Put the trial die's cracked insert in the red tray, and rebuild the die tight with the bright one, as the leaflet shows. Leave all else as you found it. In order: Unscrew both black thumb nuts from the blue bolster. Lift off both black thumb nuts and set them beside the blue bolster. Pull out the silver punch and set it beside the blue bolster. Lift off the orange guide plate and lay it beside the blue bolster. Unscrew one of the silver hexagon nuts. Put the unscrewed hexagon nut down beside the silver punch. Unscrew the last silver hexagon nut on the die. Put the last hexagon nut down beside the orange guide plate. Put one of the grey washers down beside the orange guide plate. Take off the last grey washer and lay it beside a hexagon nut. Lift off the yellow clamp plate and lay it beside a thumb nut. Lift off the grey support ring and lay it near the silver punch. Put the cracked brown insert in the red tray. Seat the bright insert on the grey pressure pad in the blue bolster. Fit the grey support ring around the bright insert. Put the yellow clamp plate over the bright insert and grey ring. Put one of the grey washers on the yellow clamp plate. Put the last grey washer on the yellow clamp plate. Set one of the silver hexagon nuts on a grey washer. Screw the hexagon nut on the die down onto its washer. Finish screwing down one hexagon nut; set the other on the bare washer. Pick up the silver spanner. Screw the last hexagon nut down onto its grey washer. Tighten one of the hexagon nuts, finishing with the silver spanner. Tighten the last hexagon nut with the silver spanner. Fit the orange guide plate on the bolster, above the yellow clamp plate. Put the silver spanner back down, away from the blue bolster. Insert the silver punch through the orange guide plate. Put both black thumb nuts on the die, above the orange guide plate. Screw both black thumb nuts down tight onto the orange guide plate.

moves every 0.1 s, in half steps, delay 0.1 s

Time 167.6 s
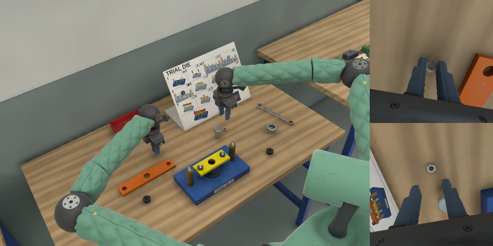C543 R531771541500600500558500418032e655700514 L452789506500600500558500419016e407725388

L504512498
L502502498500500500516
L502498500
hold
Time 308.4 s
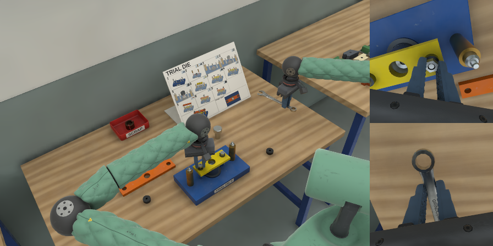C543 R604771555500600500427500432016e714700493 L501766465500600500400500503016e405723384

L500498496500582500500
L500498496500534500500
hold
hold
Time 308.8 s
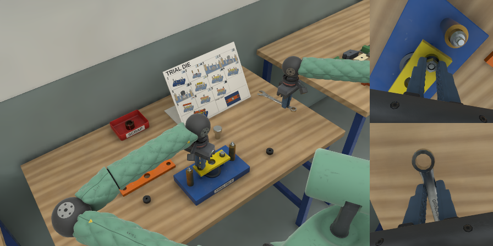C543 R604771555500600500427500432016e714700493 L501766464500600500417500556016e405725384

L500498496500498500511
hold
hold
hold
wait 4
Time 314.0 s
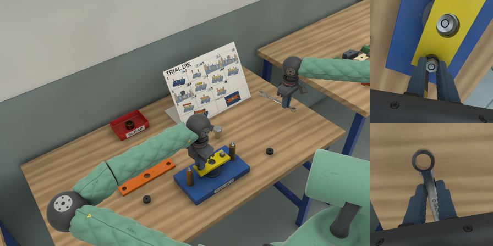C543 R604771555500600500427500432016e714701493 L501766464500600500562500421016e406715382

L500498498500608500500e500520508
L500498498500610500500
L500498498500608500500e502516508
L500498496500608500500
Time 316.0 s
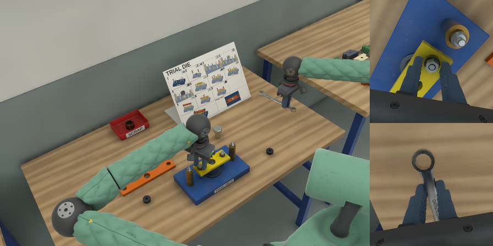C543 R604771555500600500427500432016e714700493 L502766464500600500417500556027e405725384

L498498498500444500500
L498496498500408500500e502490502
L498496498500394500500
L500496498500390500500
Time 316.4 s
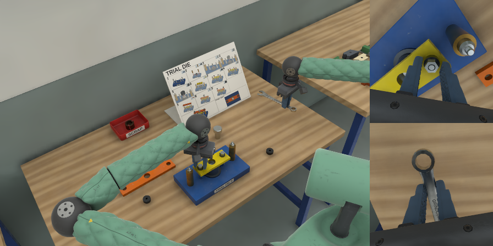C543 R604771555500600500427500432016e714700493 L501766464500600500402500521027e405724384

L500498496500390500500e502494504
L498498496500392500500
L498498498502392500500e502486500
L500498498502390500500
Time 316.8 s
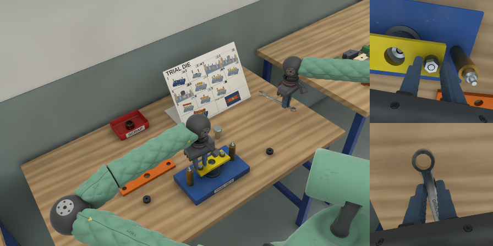C543 R604771555500600500427500432016e713700493 L501766464500600500419500442027e405721384

L500496498500392500500
L500496498500392500500e502490504
L500498496500394500500
L498498496502392500500
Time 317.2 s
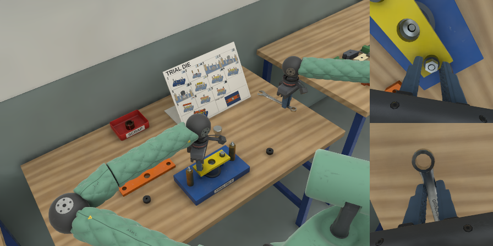C543 R604771555500600500427500432016e714701493 L501766464500600500489500401027e405718383

L498498498502392500500e502492502
L500496498500392498500
L500496498500394498500e502490502
L498498498500392500500
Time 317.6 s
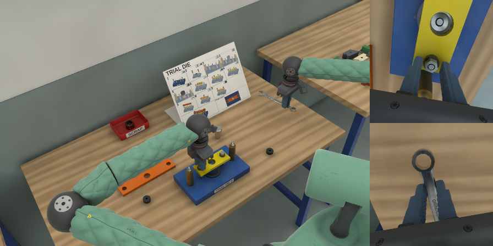C543 R604771555500600500427500432016e713701493 L501766464500600500566500425027e405715383

L500498498500392500500e504486504
L500498496500392500500
L498496496500392500500
L498496498502392500500e504486502
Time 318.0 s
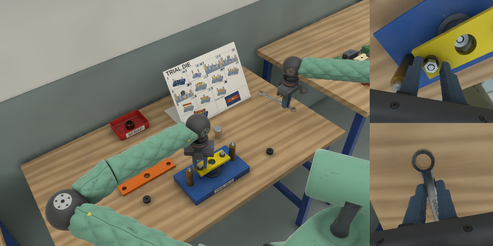C543 R604771555500600500427500432016e714700493 L501766464500600500600500498027e406712382

L500498498500392500500
L500498498500394500500
L500498498500392500500e506488506
L498496496500390500500
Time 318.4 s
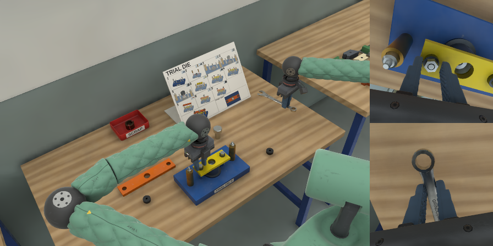C543 R604771555500600500427500432016e714700493 L501766464500600500569500572027e406708381

L498496496500398500473
L500498498500436500500e504492506
L500498498
hold
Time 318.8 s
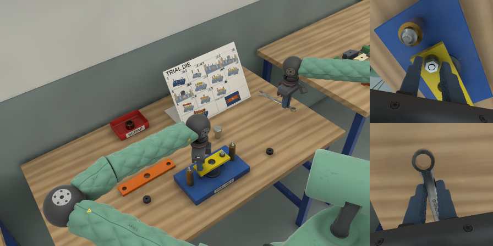C543 R604771555500600500427500432016e714701493 L501766464500600500508500600026e407705381

hold
hold
L498496498500508500500
L498498498500546500500
L498498498500586500500
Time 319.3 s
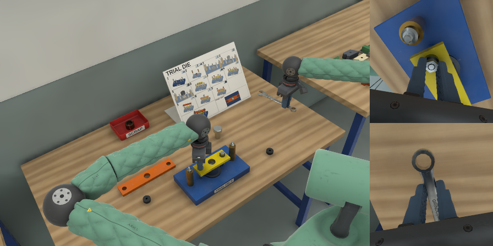C543 R604771555500600500427500432016e713701493 L501766464500600500509500600016e407705381

L500498498500606500500e500518510
L500498498500606500500
L500498498500608500500
L500498498500608500500e500520510
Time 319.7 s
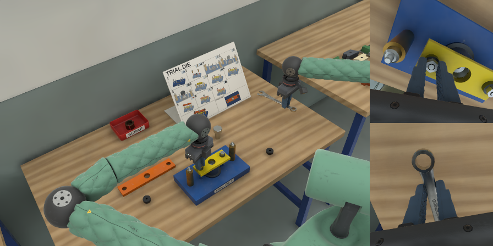C543 R604771555500600500427500432016e713701493 L501766464500600500573500568016e406708381

L500498498500606500500
L500498498500608500500
L500498498500608500500e498522508
L500498498500608500500
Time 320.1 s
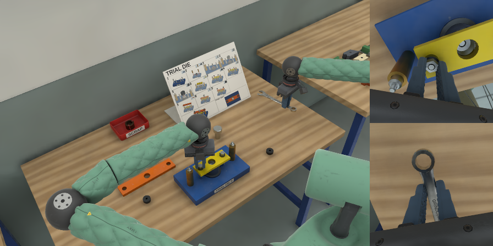C543 R604771555500600500427500432016e713701493 L501766464500600500600500492016e406712382

L500498498500606500500e498518506
L500498498500608500500
L500498498500608500500
L500498498500608498500e500520506
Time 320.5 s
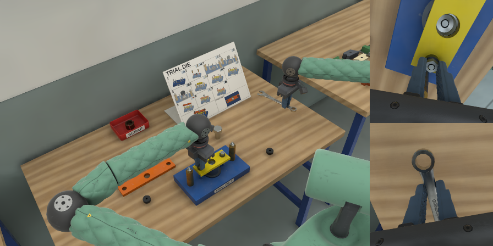C543 R604771555500600500427500432016e714701493 L501766464499600500562500422016e406715383

L500498498500608498500
L500498498500608500500
L500498498500606500500e502514508
L500498498500606500500
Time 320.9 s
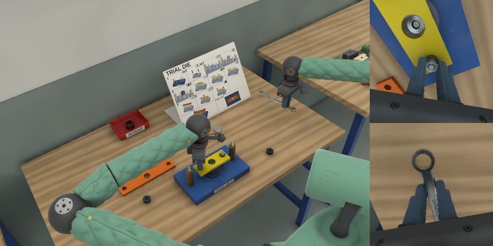C543 R604771555500600500427500432016e714701493 L501766464500600500483500401016e405719383

L500498496500606500500
L500498496500606500500e502518508
L500498496500610500500
L500498496500610500500
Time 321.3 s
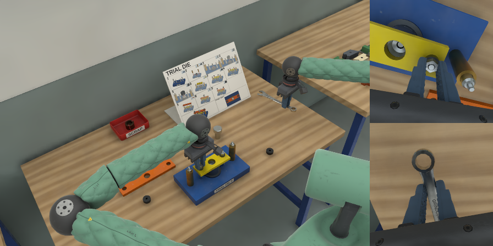C543 R604771555500600500427500432016e714701493 L501766464500600500417500444016e405721383

L500498496500606500500e504518510
L500498496500600500500
L500498496500564500500
hold
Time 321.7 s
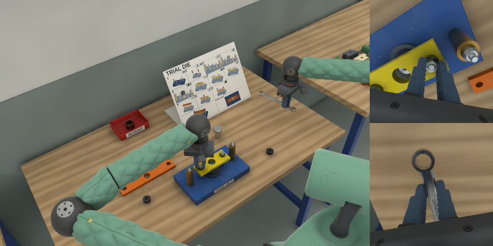C543 R604771555500600500427500432016e714700493 L501766464500600501402500521016e405724384

hold
L500498496500502500500
hold
hold
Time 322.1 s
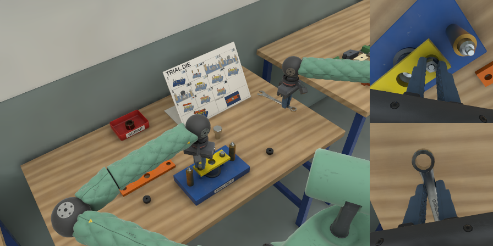C543 R604771555500600500427500432016e714700493 L501766464500600501405500531016e405725384

R489486481 L500498496500500500516
R476474463500498500500
R462460442502492500500e478480507
R453454430502484500500e476474507
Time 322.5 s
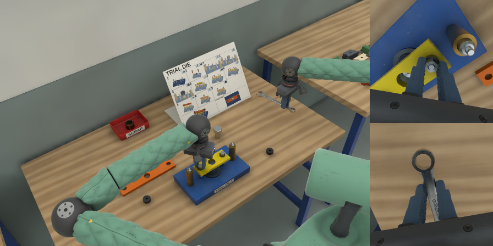C543 R601769551500600500427500432016e713699493 L501766464500600501405500531029e405725384

R447450422500480500500e472472509 L498496498
R449452422498478500500e468474511 L498494498
R447456420500478500500e465476512 L500476498e504488508
R446462418500478500500e461476514 L496454498500496500540e504476506
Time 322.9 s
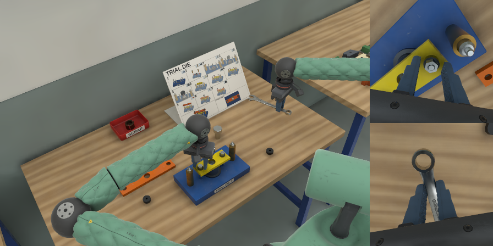C543 R591759535500600500438500422016e709693493 L501766464500600500405500531032e405725384

R444468413500478502500e457474514 L482438501500474500540e500472494
R444474413498478502500e453476516 L460438504500448500538e495474482
R444478413498478500500e449476518 L432456507500426500500e488484463
R442484413500476500500e443476520 L407478512500410500500e482496449
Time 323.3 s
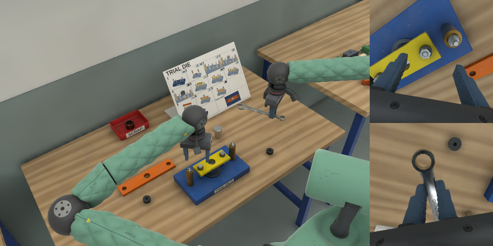C543 R579753517500600500451500413016e703687495 L497755465500600500401500511074e405718381

R442492415500478500500e441480519 L397494512500408500500e482504447
R442496411500478500500e435480521 L395496513500406500500e484504451
R442496411500478502500e431480521 L397498514500406500500e488506457
R446496414500478502500e429480519 L401500514500408500500e490504464
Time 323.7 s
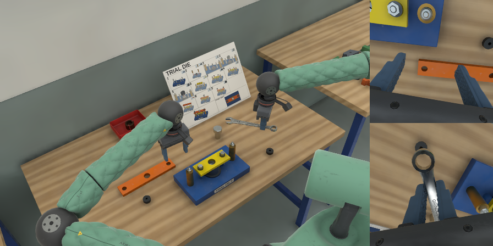C543 R566751498500600501467501405016e691681498 L475752468500600500417500444074e401717369

R446498414500478500500e425480519 L403508514502408502500e491508468
R444498413500478500500e417480518 L405520514502406502500e493514474
R446502416498478502500e417484516 L421548511500406500500e495522482
R448510418498478502500e417490516 L442572509500406500500e495528488
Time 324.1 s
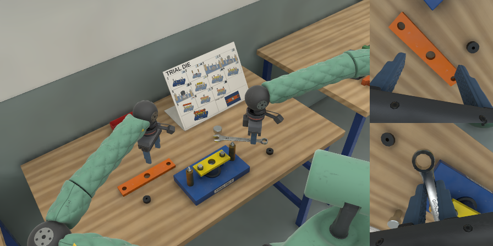C543 R553751480501600501484501401016e675675501 L454755472500600500474500404074e398719360

R461522436500486502500e427500515 L468584505500410502500
R476532457500494502500e445508514 L488582503502418502500
R491530480 L502562500502440502500
R500528494 L504542498500458500500
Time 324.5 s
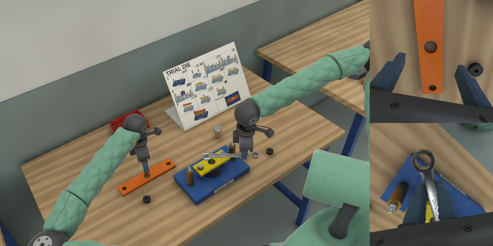C543 R543756466500600501495501400016e660672503 L444773473500600500540500409074e397724356

R504526498 L504520498500478500500
R502524498
R502522500
R502520500
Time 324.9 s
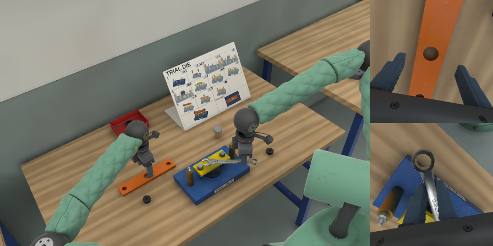C543 R543763465500600500495500400016e658676505 L445779473500600500558500418074e397727356

R502512498 L502496500
hold
hold
hold
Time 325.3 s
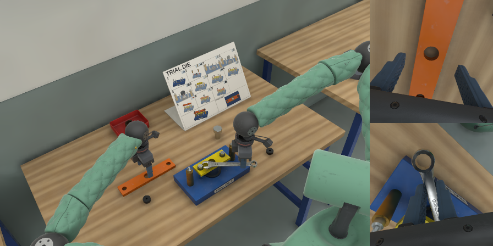C543 R543766465500600500495500400016e657677506 L444779473500600500558500418074e397727356

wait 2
R504498502 L504496500
R506498502
L504496500
hold
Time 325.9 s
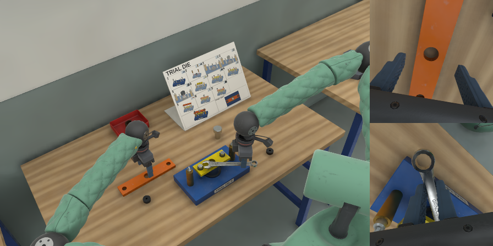C543 R543766465500600500495500400016e658677506 L445779473500600500558500418074e397727356

hold
hold
R498496498
R494498496e484500501
R496502496
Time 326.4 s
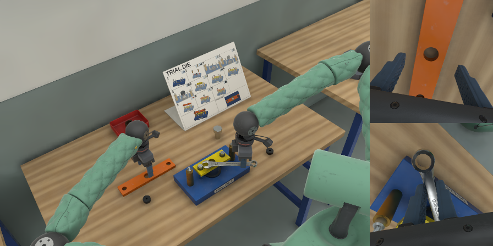C543 R543766465500600500495500400016e657677506 L445779473500600500558500418074e397727356

R500506498
R504508500
R504508500
R502508500
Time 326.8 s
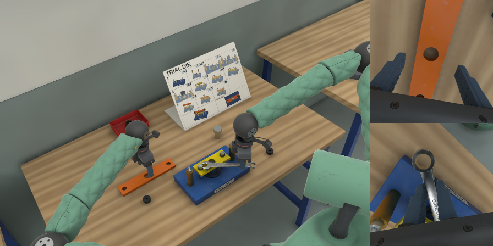C543 R542768465499600500495500400016e656677506 L445779473500600500558500418074e397727356

R502504498
hold
R502492498
R502488500
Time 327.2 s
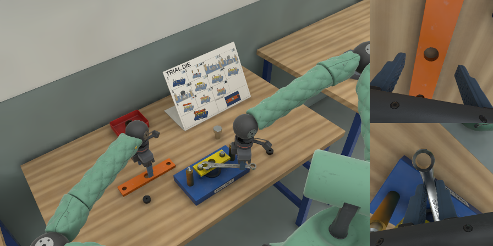C543 R542769465499600500495500400016e656678506 L445779473500600500558500418074e397727356

R502486500
R504486498
R504486498
R502490498
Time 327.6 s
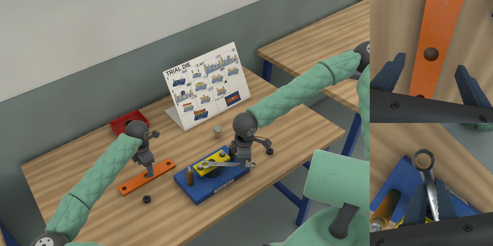C543 R542767465500600500495500400016e656677506 L445779473500600500558500418074e397727356

R498494498
R494496498
R492498498
R492498496
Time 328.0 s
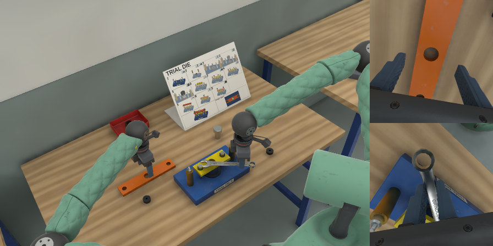C543 R541766465500600500495500400016e655677506 L445779473500600500558500418074e397727356

R492498496
R492496496
R490496496
R490496498e480500501
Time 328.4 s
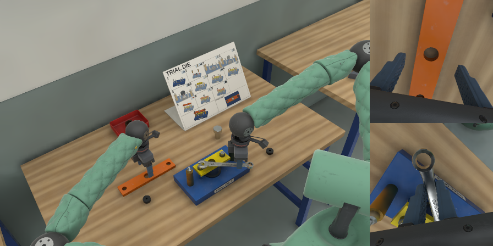C543 R539766464500600500495500400016e653677506 L445779473500600500558500418074e397727356

R492498498
R492496498
R494496498
hold
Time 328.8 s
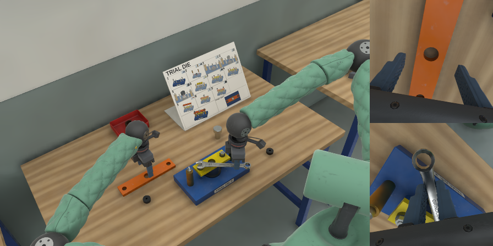C543 R536766464500600500495500400016e650676506 L445779473500600500558500418074e397727356

hold
R503498484500512500500 L502514498
R501498470500522500500 L502532498
R496496462500528502500 L500544498
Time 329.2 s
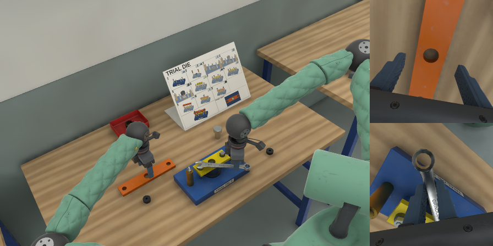C543 R536766461500600500489500401016e649675506 L445781473500600500558500418074e397727356

R494496458498534502500e470484493 L500544500
R490496456498538500500e458480490 L502532500
R486496451500540500500e450476488 L504522500
R480498451500542502500e445476484
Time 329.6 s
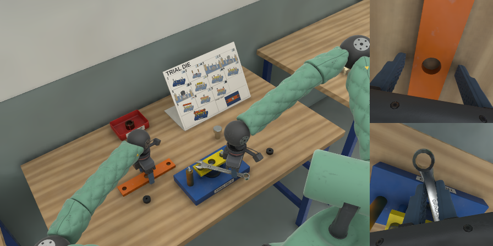C543 R534766452500600500463500407016e642670503 L444790473500600500558500418074e397731356

R474498449500546502500 L502500498500500500460
R468496451500548500500 L502496498500500500460
R462496452500550502500 L502496500500500502460
R458496458500550502500e431474473 L502496500500500502460
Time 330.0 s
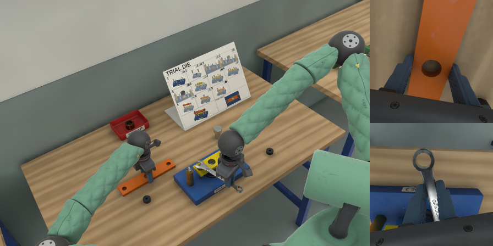C543 R527766441500600500432501426016e629662498 L444791473500600500558500418052e397731356

R456496460498552502500e429474469 L502496500500500500490
R453496466500550502500 L502496500500500500490
R449496470500550502500 L502496500500500500490
R447498478500548502500
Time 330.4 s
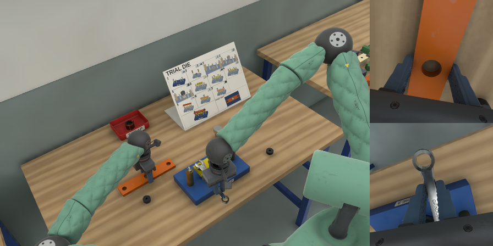C543 R516766433500600500409500458016e615654491 L444791473500600500558500418052e397731357

R449498484500546502500e437484467
R448496488500546500500
R450496492500544500500
R456496498502540502500
